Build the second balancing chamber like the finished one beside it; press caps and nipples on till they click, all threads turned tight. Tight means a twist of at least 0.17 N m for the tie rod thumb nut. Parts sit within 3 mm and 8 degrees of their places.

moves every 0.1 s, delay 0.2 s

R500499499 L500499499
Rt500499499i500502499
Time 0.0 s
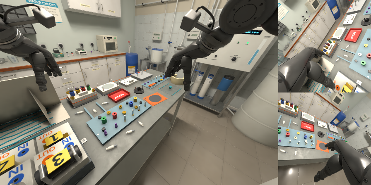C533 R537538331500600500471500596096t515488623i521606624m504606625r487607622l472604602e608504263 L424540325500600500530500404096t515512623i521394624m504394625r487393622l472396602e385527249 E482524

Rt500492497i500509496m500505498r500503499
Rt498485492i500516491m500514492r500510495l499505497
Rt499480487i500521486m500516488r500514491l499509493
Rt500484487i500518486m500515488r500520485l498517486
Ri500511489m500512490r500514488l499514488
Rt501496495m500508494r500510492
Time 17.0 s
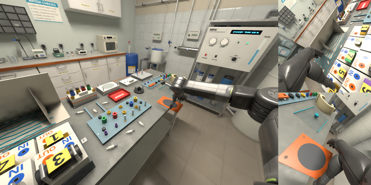C533 R570606380500600501568499574096t515476617i521619616m504618618r488619614l472614595e604543302 L360539233500600500530500404096t515512623i521394624m504394625r487393622l472396602e372558173 E482524

R502513497499498501500
R502516497
R501514499
R501509499
hold
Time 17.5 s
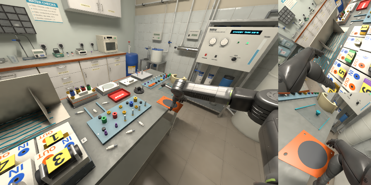C533 R570610380499600500566501575096t515476616i521618617m504618618r488619614l472615594e605545302 L360539233500600500530500404096t515512623i521394624m504394625r487393622l472396602e372558173 E482524

hold
Rt500502501i500496502m500497502r500498502l500497502
Rt500509505i500491506m500492506r500492505l500492506
Rt500512507i500488507m500488507r500488507l500489508
Ri500487506m500487505r500487505l500490507
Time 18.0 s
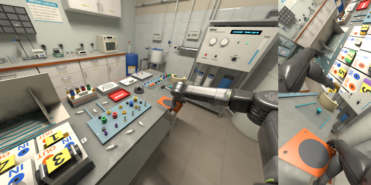C533 R571613379500600500566501575096t515477617i521616618m504617619r488618615l472613596e605546302 L360539233500600500530500404096t515512623i521394624m504394625r487393622l472396602e372558173 E482524

Rt500499498i500492503m500499499r500493503l500495503
Rt500505500i500492503m500503498r500501500
Rt499508502m500503499r500498501
Rt499513504i500492503m500497502r500502500l499500500
Ri500490504r500499500
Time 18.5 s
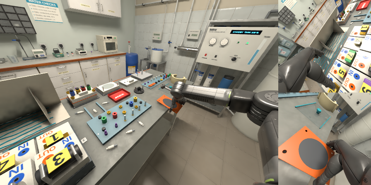C533 R571612379500600500566500575096t515479618i521610622m504609623r488608621l473600604e605546302 L360539233500600500530500404096t515512623i521394624m504394625r487393622l472396602e372558173 E482524

R501500500500500500500t499510503i500488504m500496501r500497501
Ri499484506m500496501r500494502l500502499
Rt499510503r500495501
Rt499512503m500496501r500495501
Rt498514503i500483506
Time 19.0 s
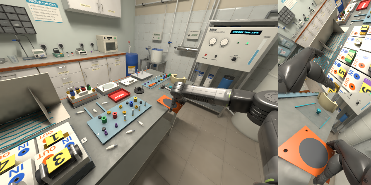C533 R571612380500600500566500575096t516482620i521613621m504608624r488609621l472599605e605546302 L360539233500600500530500404096t515512623i521394624m504394625r487393622l472396602e372558173 E482524

Rt498516504r500497501
hold
R501496500t497517503i500482506m500495500
R501487500t497519503r500495501
R500474500
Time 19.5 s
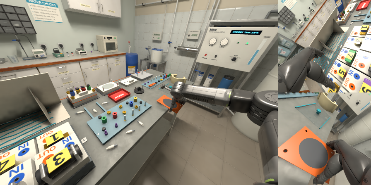C533 R571612380500600500566500575096t516482620i521613621m504607625r487609620l472600605e605546302 L360539233500600500530500404096t515512623i521394624m504394625r487393622l472396602e372558173 E482524

R500462500t497516503i499481506m501493501e500486496
R501454500e500483495
R500448500m501491502r501493502e499482495
R500446500e497481496
R500445500
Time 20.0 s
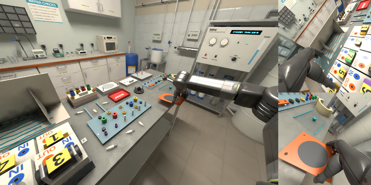C533 R571595380500600500566500575096t516485621i521612622m504609624r487611619l472600605e605541300 L360539233500600500530500404096t515512623i521394624m504394625r487393622l472396602e372558173 E482524

R509453499500497500500
R525467498500493500500
R540480499500490500500t496515503i499483506
R547491498500487500500
R544498498500488500500
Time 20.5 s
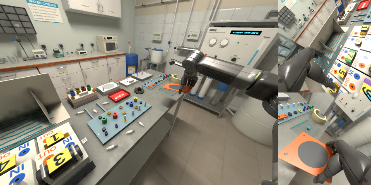C533 R577573379500600500561500579096t516484621i521612622m504609624r488610619l472600605e607535297 L360540233500600500530500404096t515512623i521394624m504394625r487393622l472396602e372558173 E482524

R535500498500490500500e518511483
R521499499501494500500e510503489
Re505503495
R501499500
Rt498516503i499485505r500493502
